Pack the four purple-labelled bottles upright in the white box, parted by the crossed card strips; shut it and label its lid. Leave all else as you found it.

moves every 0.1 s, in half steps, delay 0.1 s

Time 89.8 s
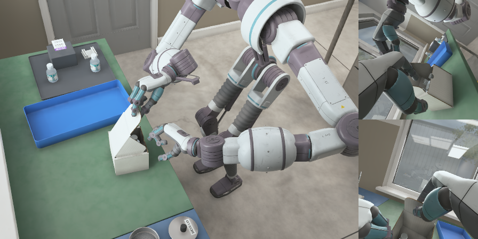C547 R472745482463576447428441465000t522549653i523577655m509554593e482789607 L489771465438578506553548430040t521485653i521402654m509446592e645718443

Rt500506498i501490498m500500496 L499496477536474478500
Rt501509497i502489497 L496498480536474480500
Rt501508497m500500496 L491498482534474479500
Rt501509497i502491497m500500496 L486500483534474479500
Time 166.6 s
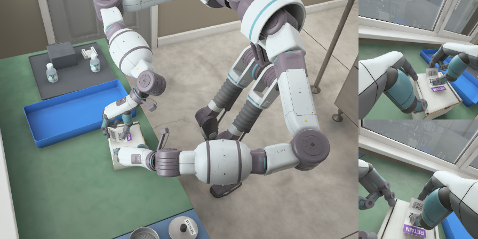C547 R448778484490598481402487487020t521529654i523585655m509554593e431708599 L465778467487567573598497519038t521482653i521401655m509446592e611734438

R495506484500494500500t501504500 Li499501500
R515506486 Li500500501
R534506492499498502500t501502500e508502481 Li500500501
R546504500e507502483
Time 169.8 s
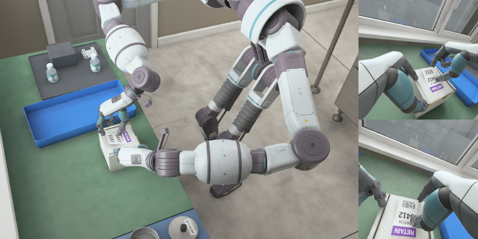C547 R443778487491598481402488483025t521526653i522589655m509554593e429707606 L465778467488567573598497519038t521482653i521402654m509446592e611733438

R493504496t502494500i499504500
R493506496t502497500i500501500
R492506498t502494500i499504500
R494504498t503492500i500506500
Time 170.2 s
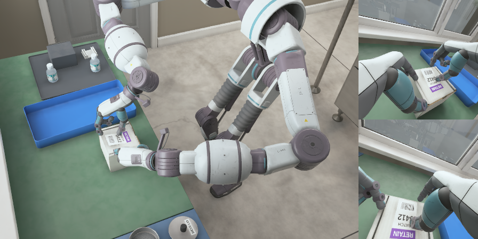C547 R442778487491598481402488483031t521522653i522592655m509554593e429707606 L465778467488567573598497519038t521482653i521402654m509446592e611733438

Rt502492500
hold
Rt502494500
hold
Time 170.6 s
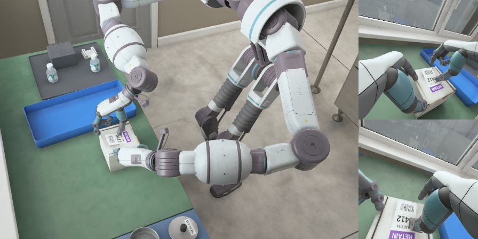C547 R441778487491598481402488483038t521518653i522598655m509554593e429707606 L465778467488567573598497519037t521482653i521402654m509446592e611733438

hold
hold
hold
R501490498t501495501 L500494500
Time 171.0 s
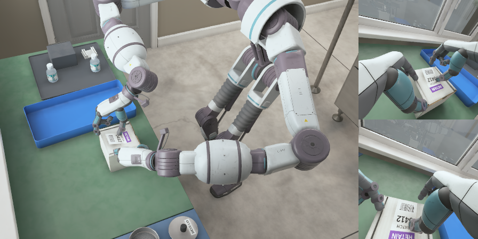C547 R441778487491598481402487483039t522517653i522598655m509554593e429707606 L465778467488567573598497519037t521482653i521402654m509446592e611733438

R497478495 L497488501500498500500
R486474483t500501501e501482490 L493492502501486498500
R477482472t499504500e503482482 L488502505501474496500
R471486464t499505500e505488478 L486506506501470496500
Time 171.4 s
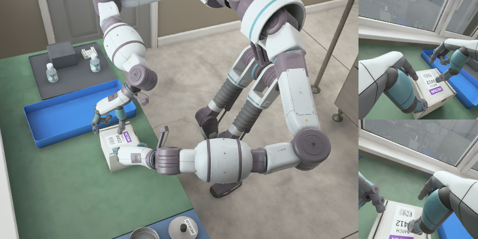C547 R440774485490598481402487483043t523513654i522598655m509554593e429705605 L464777467485567573597496524037t521482653i521402654m509446592e612732438

R471490464e507494479 L484508505501470498500
R477502474e505500485 L488508505500478500500
R486514485 L494508505500490500500
R494524494 L499514504
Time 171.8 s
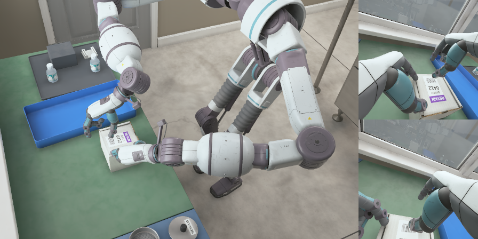C547 R434772478491598481402487483038t522517654i522598655m509554593e430703601 L460778468472567569590494543037t521482653i521402654m509446592e614729437

R497524497 L499512502
R499524497 L500512500
R498518499 Li499498501
R498512499
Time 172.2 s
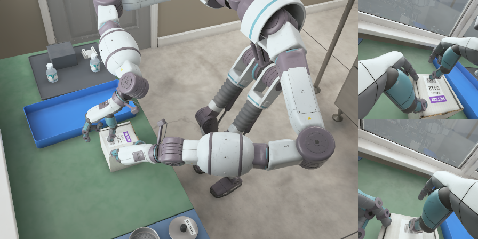C547 R433777478490598481402487483038t521518654i522598655m509554593e431707600 L460779468470567568590495544037t521482653i522403654m509446592e614729437

hold
Li498498500
Rt500499500
hold
R496508499 Li497497500
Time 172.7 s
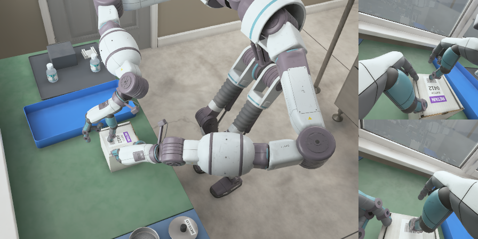C547 R433777478491598481402488483037t522518653i522598655m509554593e431707601 L460779468470567568590496544037t521482653i522403655m509446592e614730437

R500506500
R513506506 Li497497499
R527506513t499498500e499498502 L500512500499500496500
R536506518e499498502
R540508521t499496500e499502502 L500512500501500496500i497496500
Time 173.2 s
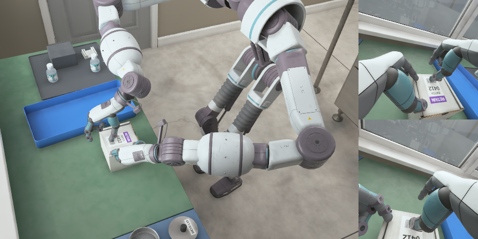C547 R436777479491598480402488483036t522520653i522598655m509554593e431707601 L460779468470567568590496544037t521482653i522403654m509446592e614729437

R540508519t499496500e502508501 Li497496500
R538508518e502506501 Li497495500
R531508520t499495500e499504504
R522508524e497502510
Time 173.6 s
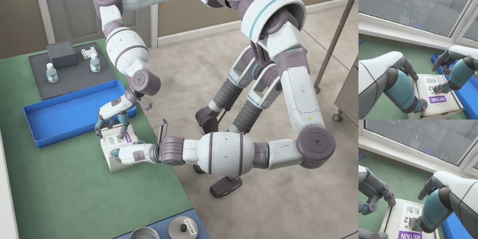C547 R445778483490598480402487483037t522519653i522598655m509554593e431708601 L460779468469567568590496544037t521482653i522403654m509446592e614729437

R500506519t498495500
R477506512 Li496495500
R465506500 L501512498
R460504488t497500500
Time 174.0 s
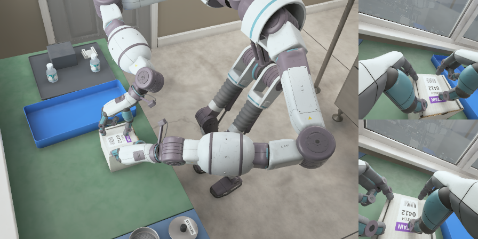C547 R446778487491598480402487483042t522514653i522598655m509554593e430707604 L460779468469567568590496544037t521482653i522403654m509446592e614729437

R456504480t498503500e499494497
R457504478t499504501e499492496 Li497495501
R457504478t501506501e501496496
R459504477t502506501e502498494 Li497496500
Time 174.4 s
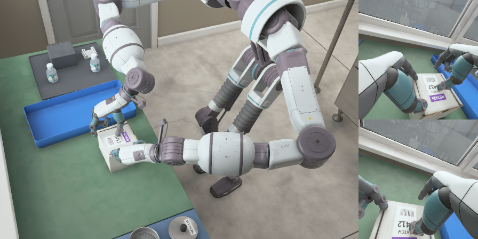C547 R438777484491598481402488483044t518512653i522598655m509554593e429706605 L460779468469567568590496544038t521482653i521401655m509446592e614729437

R470504476t502506500
R482504471t502505500
R499504464t502505499
R513504464t502503499 Li498496500
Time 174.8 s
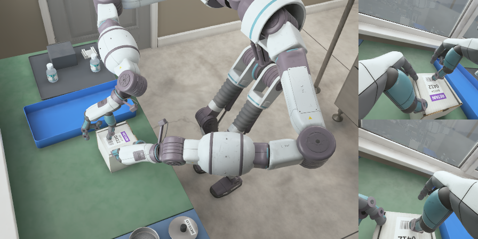C547 R432777479491598481402488483038t520518654i522598655m509554593e430706602 L460779468469567568590496544038t521482653i521401655m509446592e615729437

R525504480e510500476
R529504501t502499500e503498490 Li498496499
R534504513t501497501e500502500 Lt500501500
R536506519t500497501e499506504
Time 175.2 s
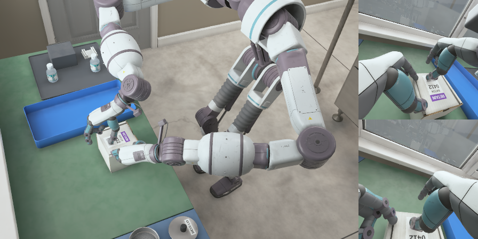C547 R436777475490598481402487483035t522521653i522598655m509554593e432707597 L460779468469567568590496544038t521482653i521402655m509446592e614729437

R536506519t499496501e499504504
R536508519e499504504
R538508520t499496500e501506503
R536508519t499495500e501506503 Lt500500499
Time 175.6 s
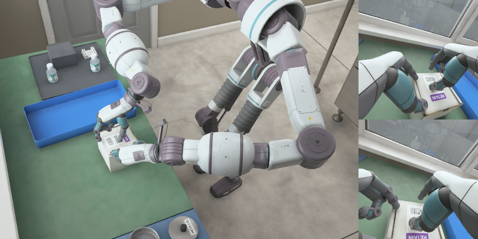C547 R444778480490598480402487483035t523521653i522598655m509554593e432707598 L460779468469567568590496544038t522482653i521401654m509446592e614729437

R520508510t498494500
R505506504
Li498497500
Rt498495500 Lt500500501
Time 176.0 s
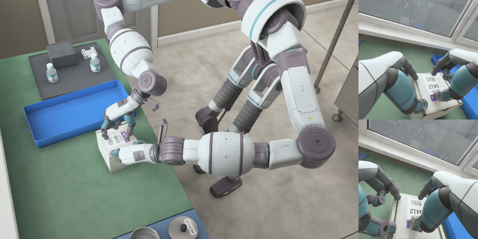C547 R450778482490598480402487483037t522519653i522598655m509554593e432708599 L460779468469567568590496544038t522482653i521401654m509446592e614729437

R498502499 L500510500i498498501
R498484499t498495500 L500500500
R497464501501498503500t499495500i500502500 L500490500
R496458513503490505500t500496500i500505500e489464515 L501480496i498498500
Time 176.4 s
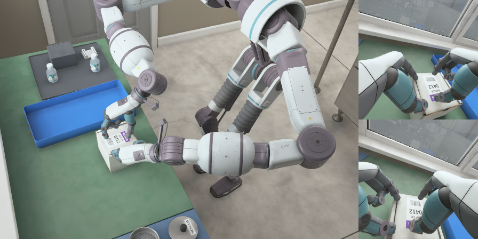C547 R450775483490598481402487483042t520514653i522598655m509554593e431708599 L460779468470567568590495544039t522482653i521401655m509446592e615729437

R498468527505480510500t501495500i500508500 L505472491i500501500
R499478537508474515500t501493500i500510500 L510468482
R497482543508470515500t501491500i500511500 L513464473t500504500i501499500
R495484544510468516500t500490500i500511500e483462553 L514466469t500507500i501495500
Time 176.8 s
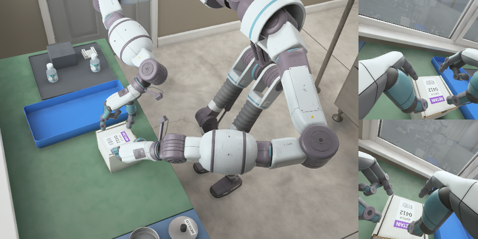C547 R449768489484597483408480467053t521508653i522608655m509554593e429700604 L461772465471567568590494544039t522482654i521400655m509446592e616727436

R494486546509468518500t500489500i500510500e485460554 L513466471t500510500i501491500
R497484545509468518500t500489500i500510499e484460558 L512466476t500511500i500490500
R498488546510468516500t500490499i500509498e485464560 L510468480t500511499i500489499
R497484545508468515500t500491498i500509498e489462564 L508464481t500511499i500490499
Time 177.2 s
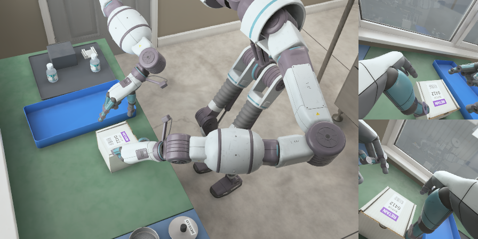C547 R448765499476596485422471444075t521493653i521622655m509554593e425692616 L464765459471567568590494544056t522494654i521390655m509446592e619722436

R496484547508468515500 L508462480t500511500i500489500
R496486547510468516500 L510464480t500511500i500491500
R497486545510468516500 L510464480t500510499i500491498
R497486545510468516500e498462568 L508464480
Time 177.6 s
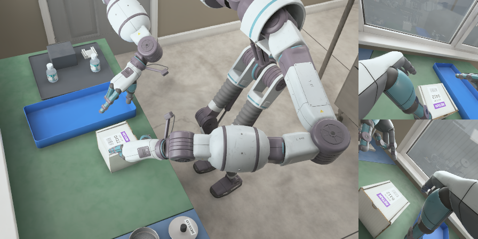C547 R447761509467593484442467425086t521486652i521630653m509554593e423684630 L466756455471567568589494544078t521509653i521376654m509446592e621719435

R496486547510468516500e502462568 L508464481t500503499
R494484546510468516500e506466569 L508464480
R494484546508468515500e506468575 L510466482
R496486547508468515500e509468574 L505480489e503490499
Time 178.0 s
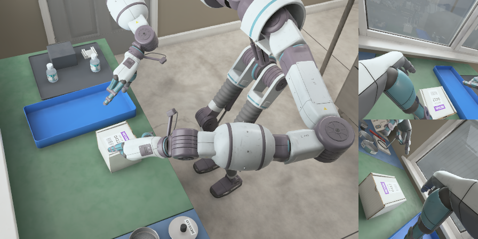C547 R446757519460590481467467412086t521486652i521630653m509554593e424676645 L468748450471567568590494544084t521513652i521371653m509446592e622715435

R496488547510468516500e513470573 Le501490498
R493480544509470518500e514462571 L499494497
R495490549510470516500e515470572
R494484546510468516500e521468574
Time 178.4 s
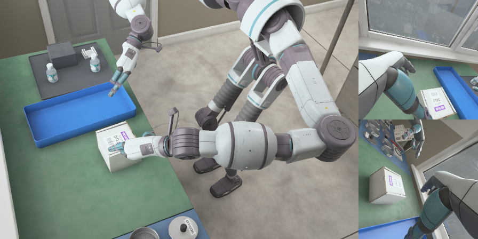C547 R445755529453585477493471405086t521486652i521630653m509554593e426670660 L469747450471567568590494544085t521513652i521371653m509446592e623714434

R495480542508470515500e524462564
R497496529506482508500e514480536
Le498510499
R497496497
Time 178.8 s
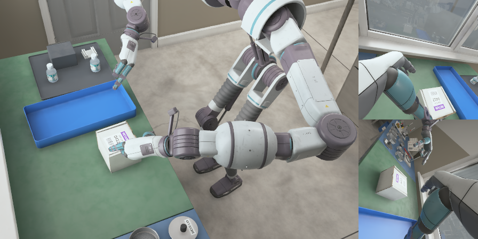C547 R444751536450582472513475404086t521486652i521630653m509554593e430664673 L469746450471567568590494544085t521513652i521371653m509446592e623713435

hold
hold
hold
hold
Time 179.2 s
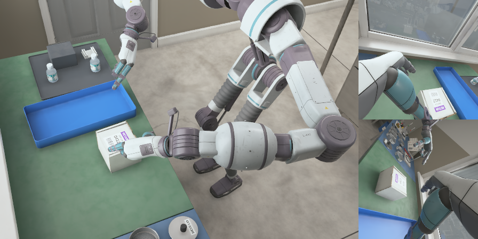C547 R444752536450582473512475404086t521486652i521630653m509554593e430664674 L469747449471567568590494544085t521513652i521371653m509446592e623714435

hold
hold
hold
hold
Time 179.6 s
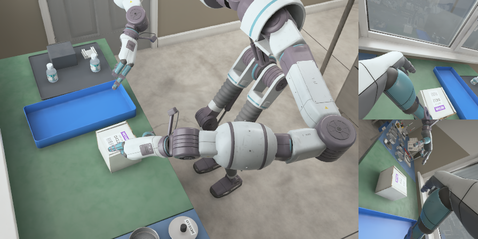C547 R444752536451582473512475404086t521486652i521630653m509554593e430664674 L469747450471567568590494544085t521513652i521371653m509446592e623714435

hold
hold
hold
hold
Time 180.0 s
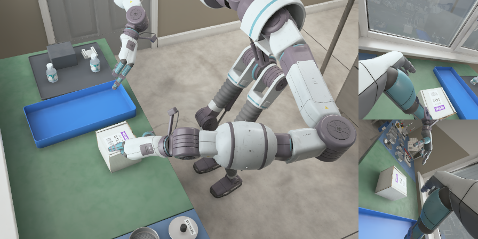C547 R444752536450582473512475404086t521486652i521630653m509554593e430664674 L469747450471567568590494544085t521513652i521371653m509446592e623714435

hold
hold
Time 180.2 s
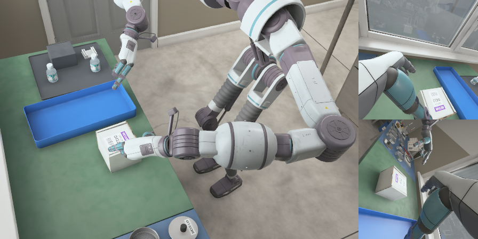C547 R444752536450582473512475404086t521486652i521630653m509554593e430664674 L469747450471567568590494544085t521513652i521371653m509446592e623714435

hold
hold
hold
hold
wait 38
done
